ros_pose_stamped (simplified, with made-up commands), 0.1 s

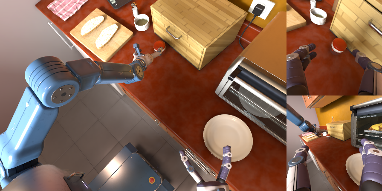R 527 -179 189, 66 75 -6, 75 -66 -10, 126, tips 0 -75 146, 12 74 147, -12 74 147. L 741 292 98, 74 38 -55, 60 -75 29, 92, tips 0 55 146, 12 -54 147, -12 -54 147. Camera 431 -123 830, 15 35 -92, 69 -71 -15
right_pose: {position: {x: 0.5273, y: -0.1785, z: 0.1891}, orientation: {x: -0.676, y: -0.266, z: -0.610, w: 0.316}}
right_gripper: {position: 0.1261}
right_thumb: {thumb_x: 0.0000, thumb_y: -0.0749, thumb_z: 0.1456}
right_index: {index_x: 0.0115, index_y: 0.0737, index_z: 0.1467}
right_middle: {middle_x: -0.0115, middle_y: 0.0737, middle_z: 0.1467}
left_pose: {position: {x: 0.7411, y: 0.2918, z: 0.0977}, orientation: {x: -0.806, y: -0.354, z: -0.474, w: 0.028}}
left_gripper: {position: 0.0922}
left_thumb: {thumb_x: 0.0000, thumb_y: 0.0553, thumb_z: 0.1457}
left_index: {index_x: 0.0115, index_y: -0.0540, index_z: 0.1466}
left_middle: {middle_x: -0.0115, middle_y: -0.0540, middle_z: 0.1466}

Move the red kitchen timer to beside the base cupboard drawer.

right_pose: {position: {x: 0.5271, y: -0.1783, z: 0.1890}, orientation: {x: -0.676, y: -0.266, z: -0.609, w: 0.316}}
right_index: {index_x: 0.0115, index_y: 0.0736, index_z: 0.1468}
right_middle: {middle_x: -0.0115, middle_y: 0.0736, middle_z: 0.1468}
left_pose: {position: {x: 0.7463, y: 0.2860, z: 0.0869}, orientation: {x: -0.862, y: -0.243, z: -0.443, w: 0.044}}
left_gripper: {position: 0.0921}
left_thumb: {thumb_x: 0.0000, thumb_y: 0.0546, thumb_z: 0.1451}
left_index: {index_x: 0.0115, index_y: -0.0540, index_z: 0.1467}
left_middle: {middle_x: -0.0115, middle_y: -0.0540, middle_z: 0.1467}
